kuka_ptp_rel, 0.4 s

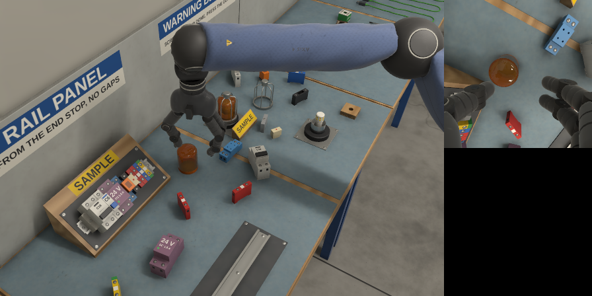R joints 128 -14 -114 58 -83 49 -72, 792 275 112, 0 1 -100, -65 -76 -1, 68, tips 0 -46 176, 15 44 178, -15 44 178. Torso joints 397. Base. Camera 53 638 903, 61 -37 -70, -51 -86 0

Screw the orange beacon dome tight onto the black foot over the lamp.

PTP_REL {A1 -0.26, A2 -3.36, A3 -4.86, A4 -6.08, A5 -0.17, A6 4.06, A7 -8.06}
GRIP(68.0)
